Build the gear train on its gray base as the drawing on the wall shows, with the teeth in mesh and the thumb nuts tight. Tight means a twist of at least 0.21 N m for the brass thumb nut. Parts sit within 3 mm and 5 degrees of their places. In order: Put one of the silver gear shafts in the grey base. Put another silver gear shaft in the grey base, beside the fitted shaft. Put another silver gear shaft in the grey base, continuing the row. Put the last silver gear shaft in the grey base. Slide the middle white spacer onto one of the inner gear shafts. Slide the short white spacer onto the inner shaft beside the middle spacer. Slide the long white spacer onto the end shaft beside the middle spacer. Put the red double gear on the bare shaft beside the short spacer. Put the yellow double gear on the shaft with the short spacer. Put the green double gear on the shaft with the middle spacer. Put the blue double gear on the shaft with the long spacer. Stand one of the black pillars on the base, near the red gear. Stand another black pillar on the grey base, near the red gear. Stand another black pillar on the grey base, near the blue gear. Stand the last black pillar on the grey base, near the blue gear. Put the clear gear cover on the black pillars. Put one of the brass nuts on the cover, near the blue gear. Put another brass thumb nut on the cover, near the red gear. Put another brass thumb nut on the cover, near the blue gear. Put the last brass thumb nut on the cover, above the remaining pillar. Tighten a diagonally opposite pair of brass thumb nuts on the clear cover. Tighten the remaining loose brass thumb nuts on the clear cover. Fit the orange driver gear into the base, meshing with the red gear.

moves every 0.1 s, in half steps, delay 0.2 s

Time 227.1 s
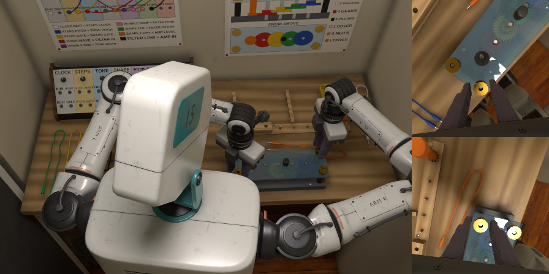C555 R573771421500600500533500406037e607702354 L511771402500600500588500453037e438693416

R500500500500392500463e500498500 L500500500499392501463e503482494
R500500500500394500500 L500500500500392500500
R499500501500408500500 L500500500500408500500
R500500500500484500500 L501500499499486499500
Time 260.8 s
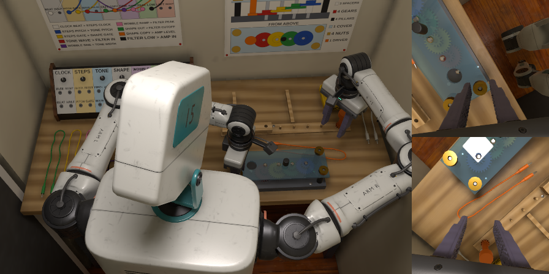C555 R587766441499600499443500582052e600699369 L511772402500600501476501403036e437702418

R545512564503524497500 L461458524500484500500e462468505
R533508547503516497500 L439472536499476501500
R519504529501508499500 L422486545499470501500
R509502514501504499500 L419492545500466500500
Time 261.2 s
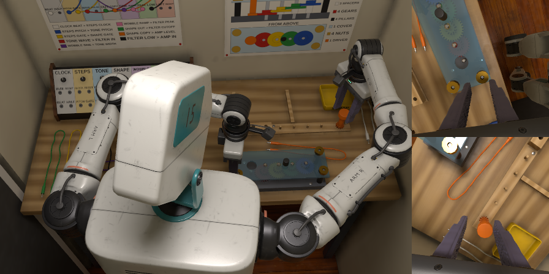C555 R597768455499600499460500592052e590701382 L505763406501600501488501401036e429697419

L422492545500466500500
L425494545499466501500
L426494543499466501500
L429494543500466503500
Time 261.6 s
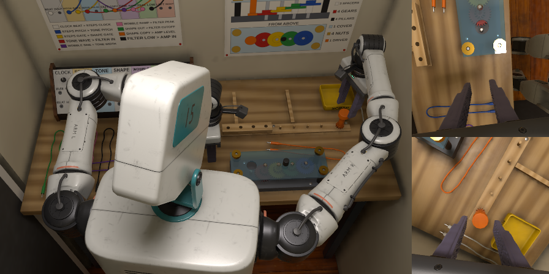C555 R599768458500600500463500593052e589701384 L487761416501600500514500401036e410697420

L428494545500466503500e433492487
L424494546500466500500
L421494546500468500500
L422494545500470503500
